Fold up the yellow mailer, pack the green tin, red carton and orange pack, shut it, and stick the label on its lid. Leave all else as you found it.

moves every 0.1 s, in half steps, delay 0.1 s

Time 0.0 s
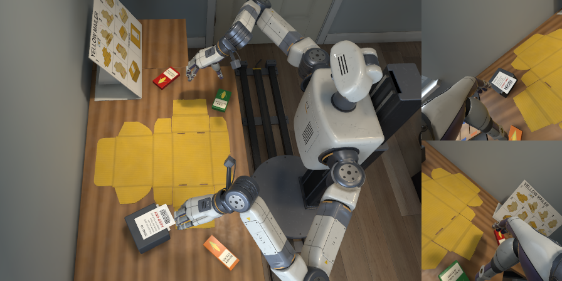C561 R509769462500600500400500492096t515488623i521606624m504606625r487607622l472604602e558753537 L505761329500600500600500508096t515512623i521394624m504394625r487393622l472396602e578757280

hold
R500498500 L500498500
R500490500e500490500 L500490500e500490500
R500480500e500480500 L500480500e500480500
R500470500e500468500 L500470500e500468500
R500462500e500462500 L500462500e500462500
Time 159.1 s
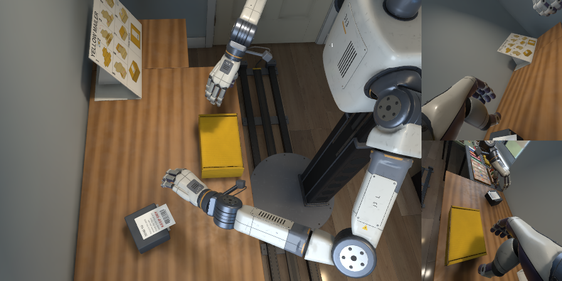C561 R525755434499600500448500415076t515501624i521592625m504592625r488593622l472594608e566706532 L487762352451585522559550437032t515477625i521430626m504430625r488429622l472427609e596713293

R491494516500482500500 L500500494503488503500
R490494515500482500500 L500494500504490506500e490470483
R491494516500482500500 L500490511506492507500e469446476
R492494519500480500500 L503494499504486506500e456424471
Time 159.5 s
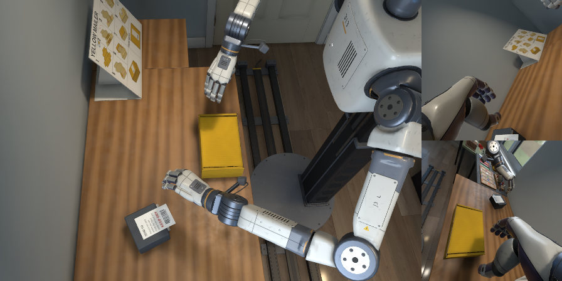C561 R523753438499600500459500409076t515501624i521592625m504592625r488593622l472594608e565702535 L487761352446582520562554443032t515477625i521430626m504430625r488429622l472427609e595709290

R486494535501464498500e490460515 L503500482503470508500
R475490552501442498500 L505500478506456513500
R466484562500432500500 L507500483508450516500
R476486549498446499500 L506498490511438520500
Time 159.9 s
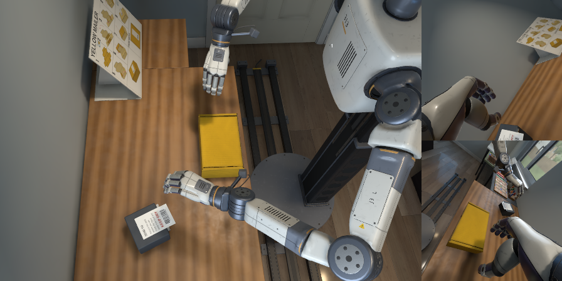C561 R520752446499600501489500401076t515501624i521592625m504592625r488593622l472594608e564695538 L488760349437577510569562461032t515477625i521430626m504430625r488429622l472427609e589699286

R488492523498474499500 L504498491515424526500e488566545
R498498506500492500500 L504498495518410531500e476594575
L501498498518402535500
R500502500 L503502503515420528500
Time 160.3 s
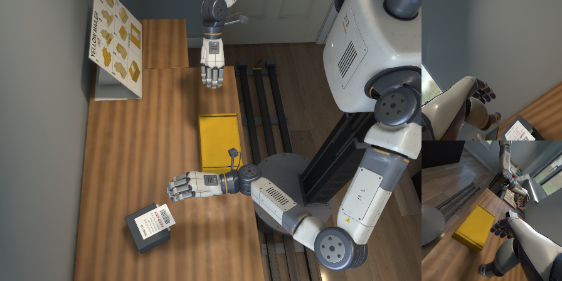C561 R517750450499600500508500400076t515501624i521592625m504592625r488593622l472594608e563692538 L488759346426564479564576508032t515477625i521430626m504430625r488429622l472427609e587711295

L503502503507458514500
hold
hold
hold
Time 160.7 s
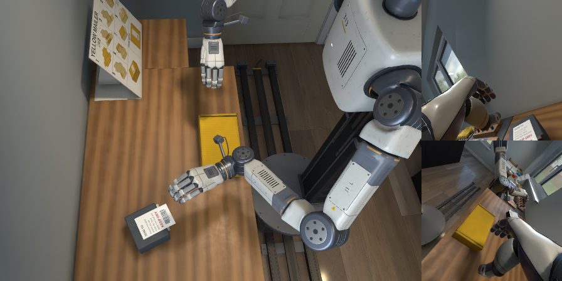C561 R517750451499600500508500400076t515501624i521592625m504592625r488593622l472594608e562692538 L488759346429559462552581528032t515477625i521430626m504430625r488429622l472427609e584723308

hold
hold
L498500504
R499500502 L498500504500498500500
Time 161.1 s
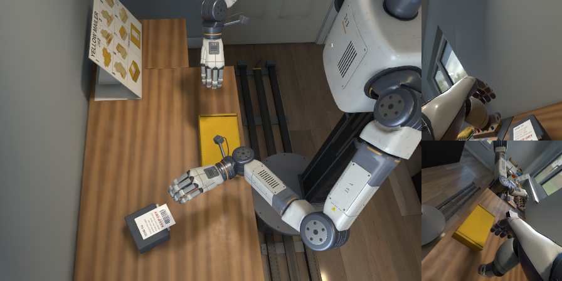C561 R517750451499600500508500400076t515501624i521592625m504592625r488593622l472594608e562692538 L488759346429559462552581528032t515477625i521430626m504430625r488429622l472427609e584724308

hold
L500500500500500500500
hold
hold
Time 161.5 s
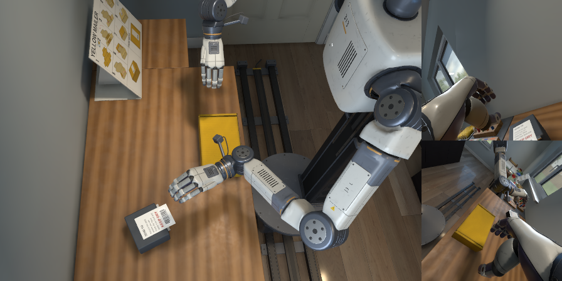C561 R517750451499600500508500400076t515501624i521592625m504592625r488593622l472594608e563692538 L488759346429559461552581529032t515477625i521430626m504430625r488429622l472427609e583724309

R500504500 L500502500
R500514500e500514500 L500512500e496510498
R500530500e500530500 L500528500e496528498
R500544500e500542500 L498544499e498542499
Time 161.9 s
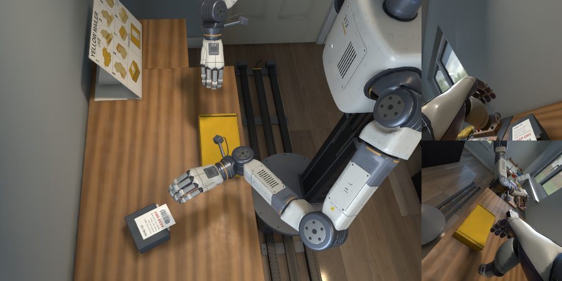C561 R517753451499600500507500400076t515501624i521592625m504592625r488593622l472594608e563693538 L488761346429559461551581529032t515477625i521430626m504430625r488429622l472427609e583725309

R500552500e501548498 L498554499e501548503
R500552500e501548498 L500554500e501546503
R500546500e500544500 L502546501e502544501
R500544500e500542500 L502544501e500544500
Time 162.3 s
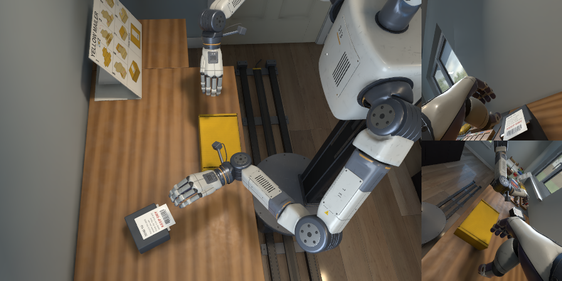C561 R517763451499600500508500400076t515501624i521592625m504592625r488593622l472594608e563703538 L488772346429559461552581528032t515477625i521430626m504430625r488429622l472427609e583734309

R500542500e500544500 L500542500e500544500
R500542500e500544500 L500544500e500544500
R500544500e500544500 L500542500e500544500
R500544500e500544500 L500542500e500544500
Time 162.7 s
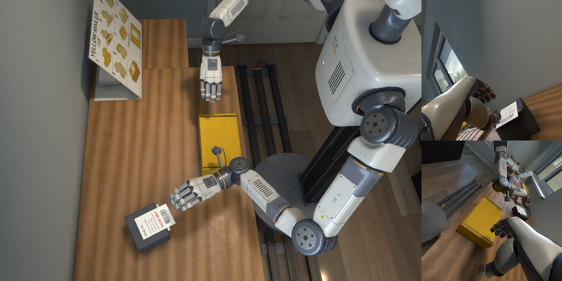C561 R517772451499600500508500400076t515501624i521592625m504592625r488593622l472594608e563712538 L488781346429559461552581528032t515477625i521430626m504430625r488429622l472427609e583743309

R500540500e500542500 L500540500e500542500
R500534500e499540502 L500536500e499540497
R500524500e499530502 L500524500e498532495
hold
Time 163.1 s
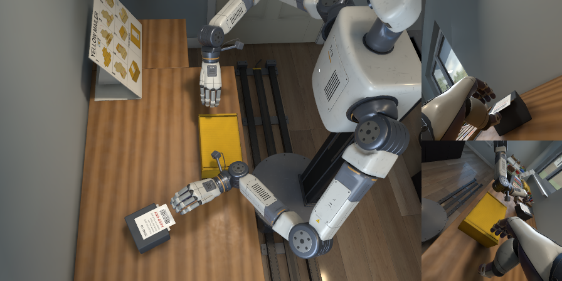C561 R517780451499600500508500400076t515501624i521592625m504592625r488593622l472594608e563721538 L488788346429559461552581528032t515477625i521430626m504430625r488429622l472427609e583752309

hold
hold
hold
L500502500
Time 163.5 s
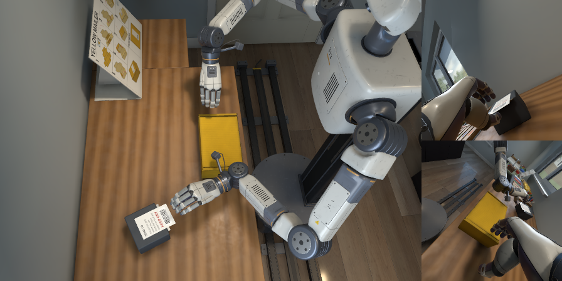C561 R517780451499600500508500400076t515501624i521592625m504592625r488593622l472594608e562722538 L488789346429559461551581528032t515477625i521430626m504430625r488429622l472427609e583754309

L498502499t500496500i500504500m500503500r500504500l500504500
L489514491498500504500t500494500i500506500m500505500r500505500l500505500
L474528483495500507500i500506500m500505500r500505500l501505500
L464530477494500509500t500495500i500506500m500505500r500505500l501505500
L458520476495500507500t500495500i500506500m500505500r500505500l500505500
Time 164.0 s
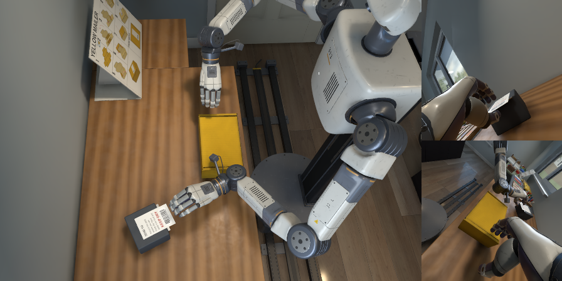C561 R517781451499600500508500400076t515501624i521592625m504592625r488593622l472594608e562722538 L486792344428557460550582527023t515472625i521435626m504434625r488434622l472431609e582754310

L467510480t500495500i500506500m500505500r500505500l500505500
L482504491499500502500t500495500i500506500m500505500r500506500l500505500
Lt500495500i500506500m500505500r500506500l500505500
Lt500495500i500506500m500505500r500506500l500505500
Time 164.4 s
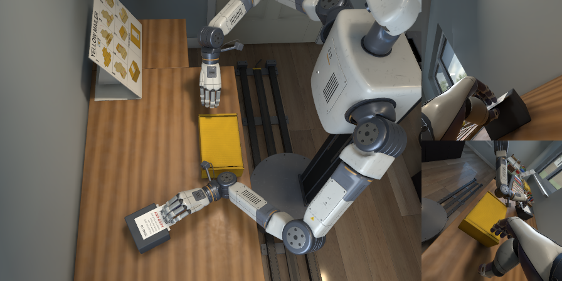C561 R517781451499600500508500400076t515501624i521592625m504592625r488593622l472594608e562722538 L479794340426553459547585525011t515466625i521442626m504440625r488440622l472437609e580755312

L500500500t500495500i500506500m500505500r500506500l500505500
Lt500494500i500502499m500505500r500505500l500506500
Lt500499500m500505500l500505500
Lt501494498i500506498m500501499r500505500l500507500
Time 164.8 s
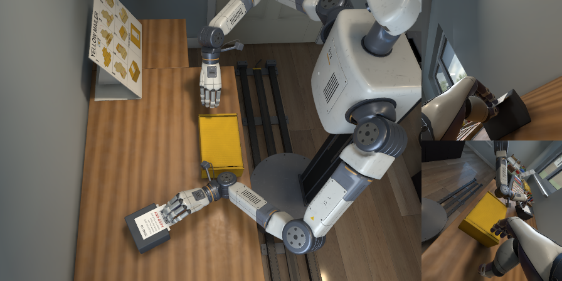C561 R517781451499600500508500400076t515501624i521592625m504592625r488593622l472594608e562722538 L479794340426553459546585525003t515463625i521446627m504445626r488447622l472444609e580755313

Lt501489496i499508498m500502498
Lt501485495i499509498r500503499
Lr501504498
Lt502487495r501505498
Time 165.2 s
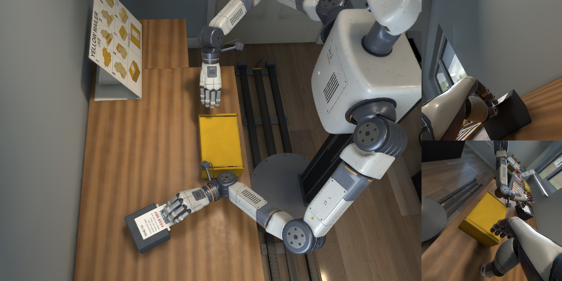C561 R517781451499600500508500400076t515501624i521592625m504592625r488593622l472594608e562722538 L479794340426553459546585525000t515462625i521447626m504446625r487449623l472450609e580755313

Lt502489496i500508497r501505498
hold
hold
L504492502
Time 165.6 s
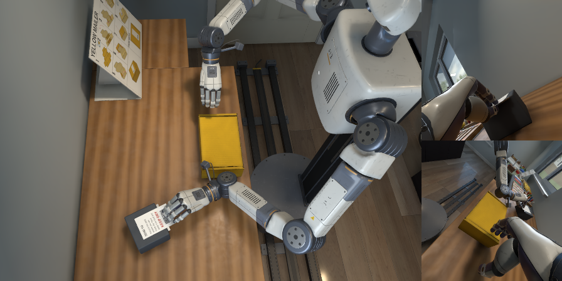C561 R517781451499600500508500400076t515501624i521592625m504592625r488593622l472594608e562722538 L479793340425552459546585525000t515461624i522448626m504446625r487449623l472451609e580755312

L512476507
L524458514e508486480
L536440519e511482474
L539418520t500493498e510480470
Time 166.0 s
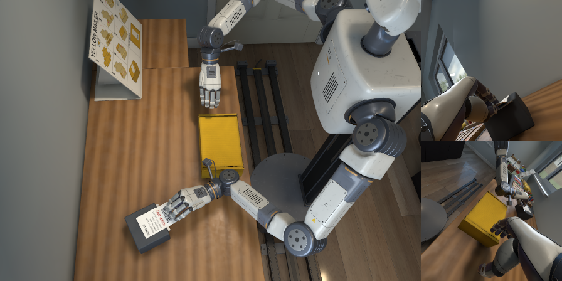C561 R517781451499600500508500400076t515501624i521592625m504592625r488593622l472594608e562722538 L482789342426553459547585525000t515459624i522448626m504447624r488452622l472451609e581754310

L540406523t501495499e510480470
L543418526t501494498e509484478
L546440531t501493497i498507497
L549472539498504499500t502492497
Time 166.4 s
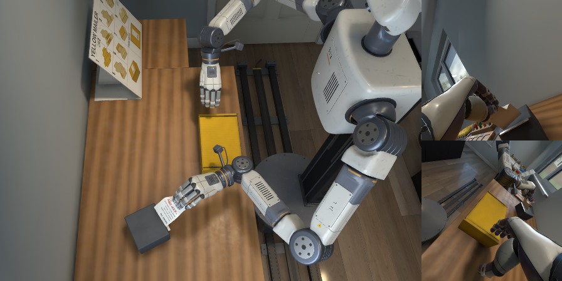C561 R517781451499600500508500400076t515501624i521592625m504592625r488593622l472594608e562722538 L490772347426553459547585526000t515458624i522449626m504447624r488453621l472451609e583749304

L551490551497508501500t503491497i499508497m500502499
L551500561497510501500
R500500500 L552502573497514501500t503493498i500507498m500501500
L553502582496518500500t503495498i499506498e499522523
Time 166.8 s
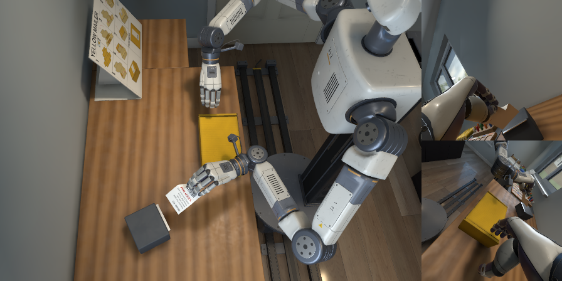C561 R517781451499600500508500400076t515501624i521592625m504592625r488593622l472594608e562722538 L501768357424553462548585522000t514458623i521449626m504448624r488453621l472451609e585752306

L554502591494522500500t503494498e496522526
L556504602494526500500t503492498e495524535
L556504611494528500500t504492498i499503499r500499500e496526542
L559506621492532499500e493528549
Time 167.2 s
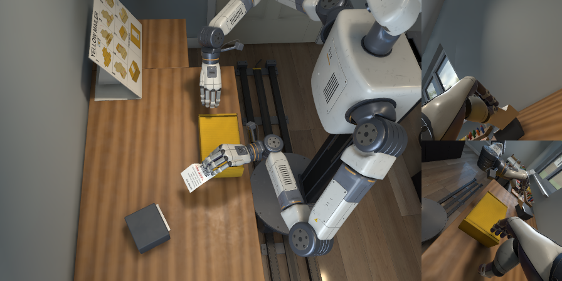C561 R517781451499600500508500400076t515501624i521592625m504592625r488593622l472594608e562722538 L512768376419552472551586511000t514460624i521451625m504448624r488453621l472451609e585757312

L559506632491536501500t504493498e489530554
L560506641491540501500t504492498i500505498e486530561
L557506637492538499500t504491497i500506498e484526565
L537504590494526500500i500507497
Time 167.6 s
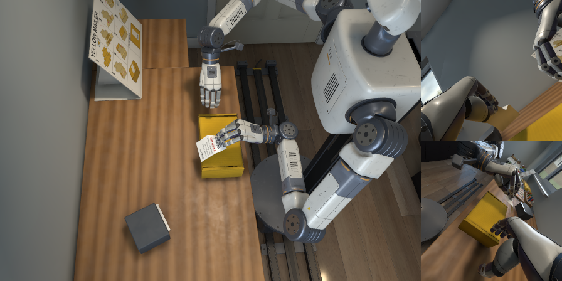C561 R517781451499600500508500400076t515501624i521592625m504592625r488593622l472594608e562722538 L524769404414550490551586493000t514459624i521449626m504448624r488452621l472451609e583763323

L514502536t504491497m501502499
Lt504490497i499509497m501503499
Lt504494498i499506498m500502499
hold
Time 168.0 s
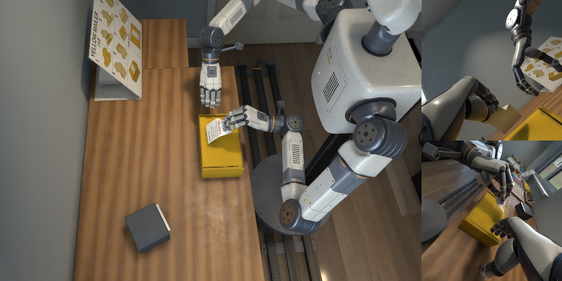C561 R517781451499600500508500400076t515501624i521592625m504592625r488593622l472594608e562722538 L529770416413550498550585485000t514458624i522449626m504448625r488452621l472451609e581765329

hold
L500500500
L501500498
hold
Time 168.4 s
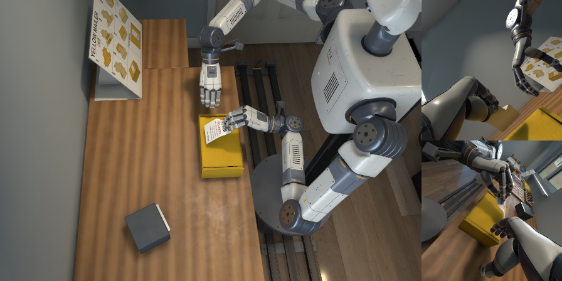C561 R517781451499600500508500400076t515501624i521592625m504592625r488593622l472594608e562722538 L529770416414550498550585485000t515458624i522449626m504448624r488452621l472451609e581765329

hold
hold
R497500480t500507500i500494500m500494500r500494500l500496501 L502518501494504504500
R496502457501500498500t500513500i500488500m500488500r500488500l500490502 L504536502491508507500
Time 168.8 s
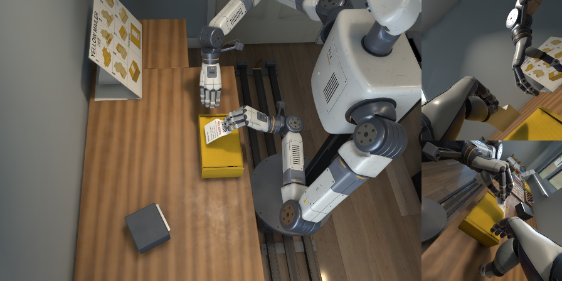C561 R517781450499600500507500400076t515501624i521592625m504592625r488593622l472594608e562722538 L529770416413550498550585485000t515458624i522449626m504448624r488452621l472451609e582765329

R497504443t500513500i500488500m500488500r500488500l500489501 L506542500493508506500
R498504441t500501500i500499500m500497500r500494500l500495500 L511536500498504499500
R501504440t501510499i500496499m500498499r500495500l500495500 L518536503499502491500
R503506439t500503500i500496500m500496500r500496500 L524536503502500486500
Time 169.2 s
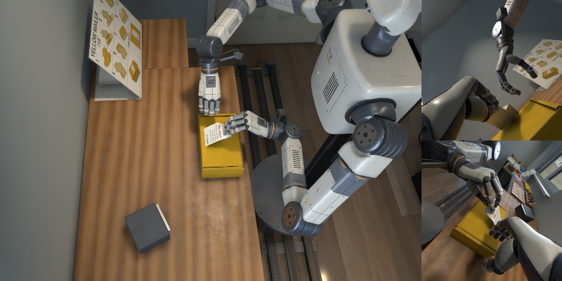C561 R517781439500600500508500400056t515512624i521582626m504582625r488581622l472583609e557726532 L531778416412548500547586479000t515458624i522449626m504448624r488452621l472451609e583765327

R505508435i500495500 L523534503500500483500e512506503
R505510429t500508500i500495500m500497500 L517530500500500483500e506504500
R505512424t502522496i500489499m500494499 L509526499502500484500
R507514425t501505500i500497500m500498500 L506524500502500484500
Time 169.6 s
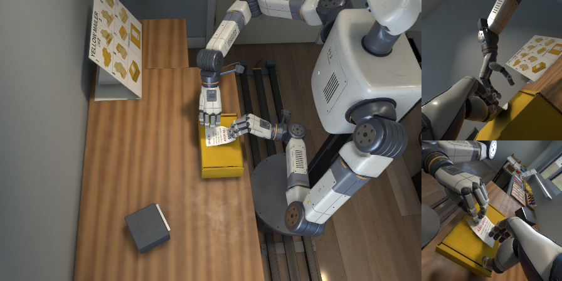C561 R518783425500600500508500400042t515520624i521576625m504577625r488577622l472580609e550730523 L535785416419558500557580480000t515458624i522449626m504448624r488452621l472451609e586767328

R507520440t500493500i500503500m500501500 L504520500500500485500
R505528461t499486502 L504518500499500487500t505493498i498508497m501502499
R504534480m500502500 L502512501501500492500t504493498
R501532492 Li499508497
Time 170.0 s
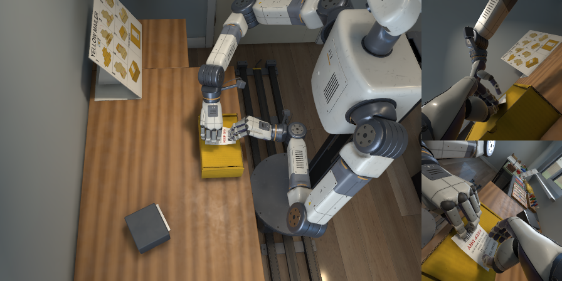C561 R519788414500600500508500400043t515519624i521576625m504577625r488577622l472580609e545735513 L537789416425566501564574480000t515460624i521448626m504448624r488452621l472451609e587767328

R501526498 L499502502t504491497
R500518500 Lt505489497
Lt504488496i499509497
R499514502i500501501
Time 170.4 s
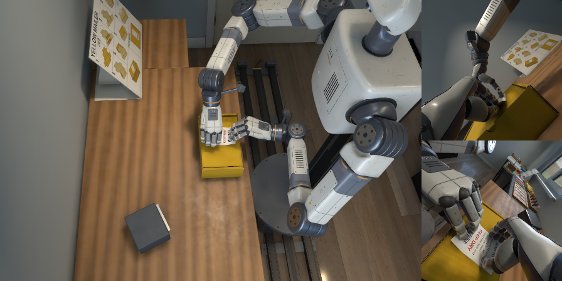C561 R519791413500600500507500400046t515516624i521576625m504577625r488577622l472580609e546737512 L537790416425566501565574481000t516460625i522448626m505449624r488452621l472451609e587767328

Ri500502501 Li498511496
Rt500502500 Lm500502499
Rm500500501 Li499510496
Ri500503501 L499496502t502494498i500505498m500501499
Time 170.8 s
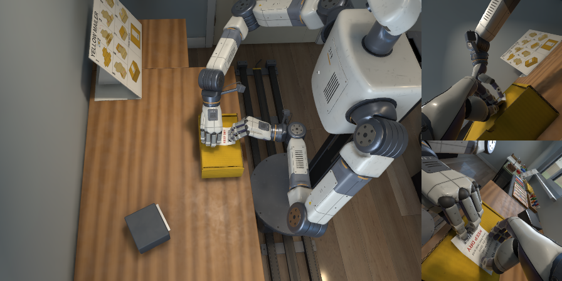C561 R519791413500600500508500400046t515515624i521575625m504577625r488577622l472580609e546737511 L537790416425566501565574481000t515460625i521448626m505449624r488452621l472451609e587767328

R501518503 L497490503t500499500i501499500m500499500
Rt499503500i499504501 L494484504t500501500i500496501m500497501r500498500l500498500
R500518504 L491480505t500503500i500491502m500494501r500495500l500495500
Rt499504500i499505500m500501500 L498480504500504496500t501509499i501484500m500489501r500488500l500489500
